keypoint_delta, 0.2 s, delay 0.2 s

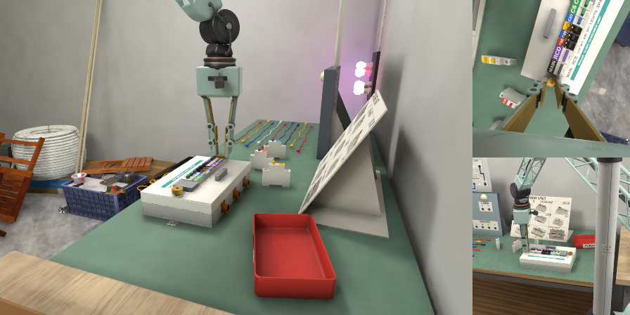R -45 259 871, 0 100 0, -99 0 12, 23. Base. Camera 1202, 0 31 95, 100 0 0

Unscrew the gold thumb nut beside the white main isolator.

R500500500515500503484500495 B500500500
